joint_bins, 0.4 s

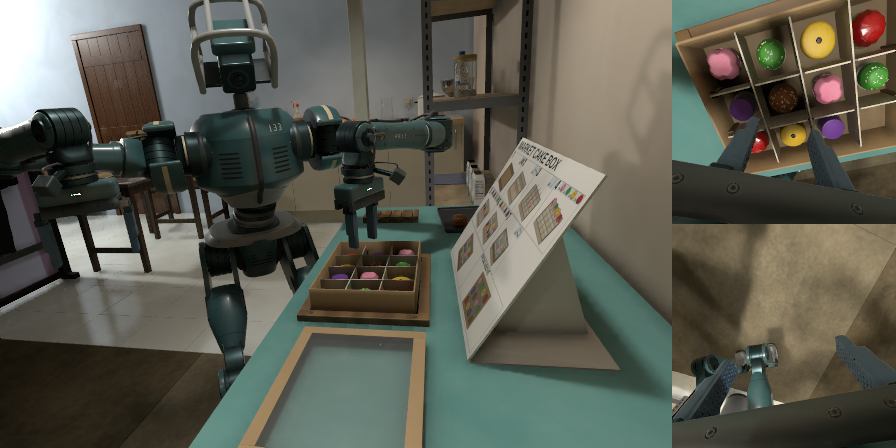R joints 120 71 -107 112 -77 97 -139, 397 -338 163, 0 0 -100, -1 -100 0, 110. L joints 89 42 -84 110 91 -95 97, 422 151 95, 0 0 -100, 47 -88 0, 54. Torso joints 261. Base. Camera 1153 -169 373, -90 32 -29, 36 93 -9

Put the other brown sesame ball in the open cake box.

127 128 127 129 127 126 128 255 126 192 129 163 131 130 158 125 131 128 128 128
